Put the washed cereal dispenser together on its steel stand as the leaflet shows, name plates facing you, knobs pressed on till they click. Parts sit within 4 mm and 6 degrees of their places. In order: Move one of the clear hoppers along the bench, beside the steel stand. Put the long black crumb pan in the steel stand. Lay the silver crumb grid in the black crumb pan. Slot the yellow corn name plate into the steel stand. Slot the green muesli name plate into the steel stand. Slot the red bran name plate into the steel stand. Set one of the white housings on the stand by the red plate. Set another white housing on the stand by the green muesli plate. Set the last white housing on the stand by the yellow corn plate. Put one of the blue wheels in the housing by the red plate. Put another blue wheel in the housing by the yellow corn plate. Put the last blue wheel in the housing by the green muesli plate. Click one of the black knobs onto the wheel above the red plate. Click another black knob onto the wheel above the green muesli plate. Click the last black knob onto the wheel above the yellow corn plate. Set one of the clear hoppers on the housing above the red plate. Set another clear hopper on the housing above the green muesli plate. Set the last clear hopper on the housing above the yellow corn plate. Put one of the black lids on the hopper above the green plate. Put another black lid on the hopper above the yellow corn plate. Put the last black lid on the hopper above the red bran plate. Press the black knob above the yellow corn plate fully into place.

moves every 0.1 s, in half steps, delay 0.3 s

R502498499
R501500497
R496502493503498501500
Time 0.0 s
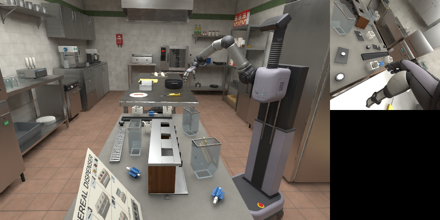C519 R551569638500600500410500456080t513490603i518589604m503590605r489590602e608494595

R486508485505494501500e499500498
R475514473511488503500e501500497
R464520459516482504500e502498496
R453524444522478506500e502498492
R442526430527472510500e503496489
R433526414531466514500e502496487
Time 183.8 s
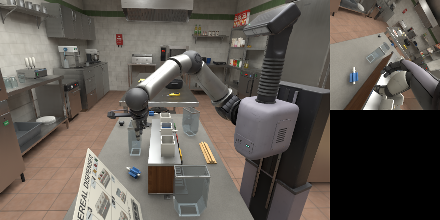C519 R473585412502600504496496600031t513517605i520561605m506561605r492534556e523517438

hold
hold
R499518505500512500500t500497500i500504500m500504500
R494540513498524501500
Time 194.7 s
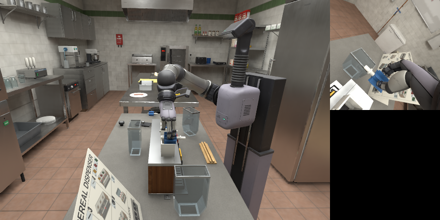C519 R503575398501600499504499400011t513529604i520553605m506553605r492536547e511536494

B494485500
hold
hold
hold
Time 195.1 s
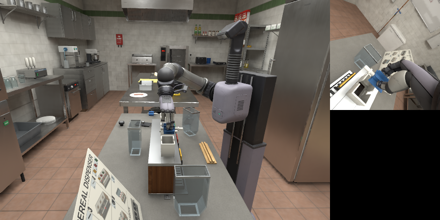C519 R502575414500600499504499400011t513529604i520553605m506553605r492536547e511536511

hold
hold
hold
hold
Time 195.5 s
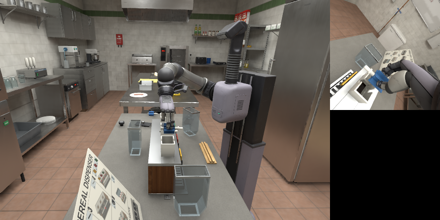C519 R502576415500600500504500400011t513529604i520553605m506553605r492536547e511536512

R499512498
R496526498501500502500
R496538498
R499540498
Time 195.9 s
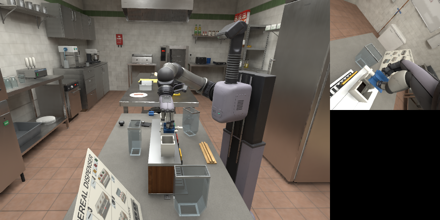C519 R502576416500600500504499400011t513529604i520553605m506553605r492536547e511536512

R502530499
R503518501
R501508502
hold
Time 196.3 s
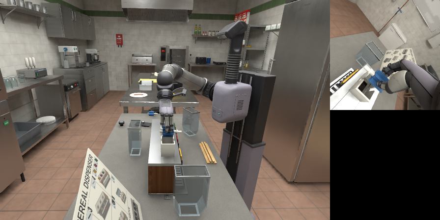C519 R502580416500600500504500400011t513529604i520553605m506553605r492536547e510537512

hold
R502500499
Rt502511497
hold
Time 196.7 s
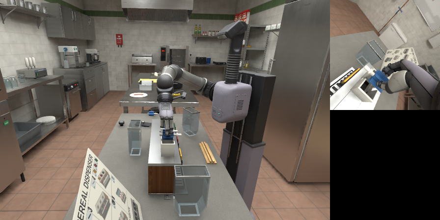C519 R502583416500600500504500400011t513529604i520553605m506553605r492536547e510538512

hold
R504500502494500506500
R504500507491502512500
R505504509490502515500
R506506506
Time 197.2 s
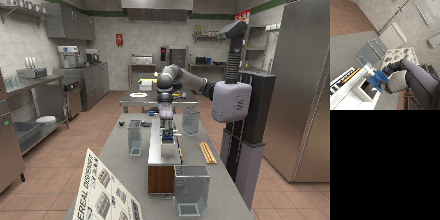C519 R501583416500600500504500400011t513529604i520552605m506553605r492536547e510538512

R508508502497500506500
R506506499
R504508500500500500500
R503510501500500496500
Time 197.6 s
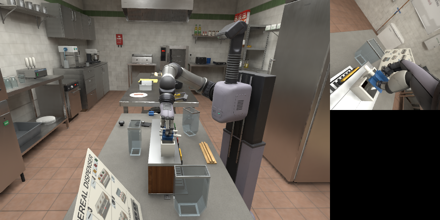C519 R502584417494600496503496400011t513529604i520552605m506553605r492536547e510536515

R498512501499500487500
R493514500499500479500
R493518500502500480500
R495524499501500486500
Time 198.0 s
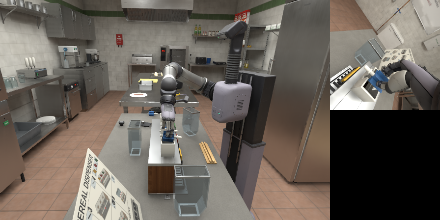C519 R502585416493600495503495400011t513529604i520552605m506553605r492536547e510536515

R499528498
R502530499
R501528502
R501522502
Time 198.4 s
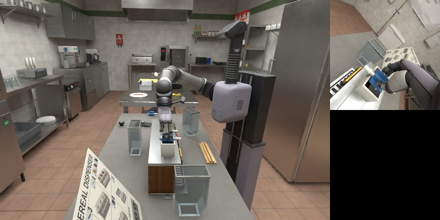C519 R501588416503600496503495400011t513529604i520552605m506553605r492536547e508540515

hold
R502506499
hold
hold
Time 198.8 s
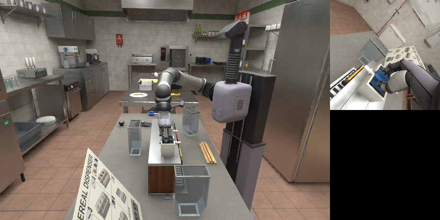C519 R501593416504600495502495400011t513529604i520552605m506553605r492536547e507542515

hold
R503496501t501509497i499494498m499495498
R503494501t500503499i499498499m500498499
R504492502t500499500i500501500m500501500e498504504
R502490503t500498500i500502500m500502500
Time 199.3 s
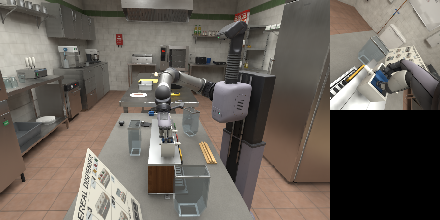C519 R501594416504600495502495400011t513529604i520552605m506553605r492536547e507543515

R502490503t500497500i500503500m500503500
Rt500496500i500504500m500504500
R503494501t500492500i500507500m500507500r500498504
Rr500499504
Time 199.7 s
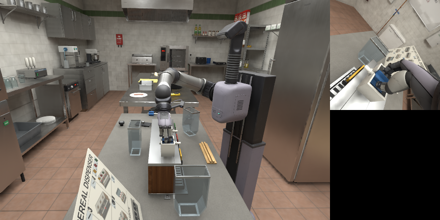C519 R501593417504600495502495400015t513526604i520555605m506555605r492536547e507543515

Ri500503500r500499504
Ri499500500m499500500r500499504
Rt500498500i500499500r500499504
Rt500497500m500499500
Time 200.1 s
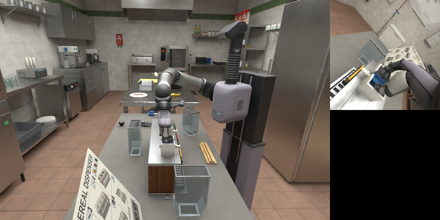C519 R501592417504600495502495400029t513520604i520561605m506561605r492535551e507543515

hold
Rt499497500
R501492502502500499500
R501478502t499496501m500500501
R501464502
R502458499
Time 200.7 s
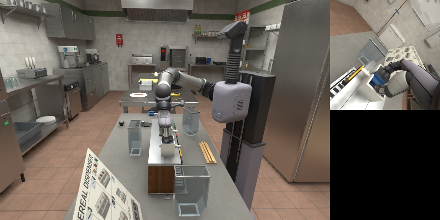C519 R501592417504600495502495400029t513519604i520561605m505561605r492534555e507543515

R502462499t500499500
Rt501502500
hold
R503494501
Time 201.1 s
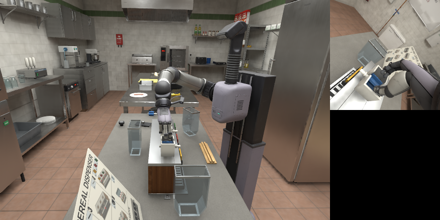C519 R501589417504600496502496400032t512516605i520561605m505561606r492534555e507541515

hold
hold
hold
B491495500
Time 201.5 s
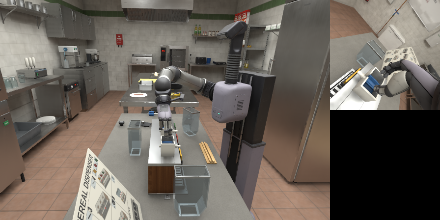C519 R501585417505600496502496400031t513517605i520561605m505561606r492534555e508540515

B478488500
B465480500
B459477500
R505496504498500501500 B461479501
